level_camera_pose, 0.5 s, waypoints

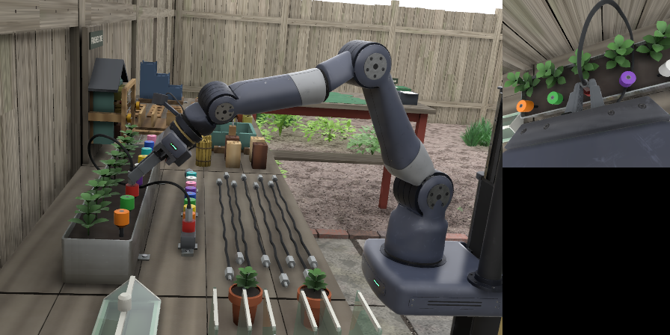R -213 326 1097, -72 70 -7, -9 1 100, 15. Base. Camera 472, 2 26 97, 100 -7 0
R447581524428570493491501600015 B500500500

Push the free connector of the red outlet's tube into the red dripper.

R447589524434575494491500600000 B500501500
